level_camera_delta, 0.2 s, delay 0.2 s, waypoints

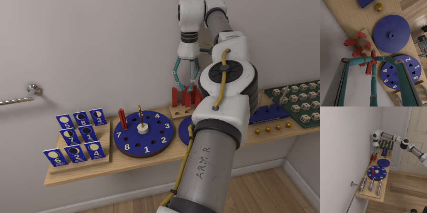R 84 450 650, 0 100 0, -75 0 -66, 9, tips 0 -11 198, 8 5 199, -11 7 199. Base. Camera 592, -4 64 77, 100 7 0

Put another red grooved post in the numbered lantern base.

R500495500499500499491t500513496i484489493m517489493 B500500500
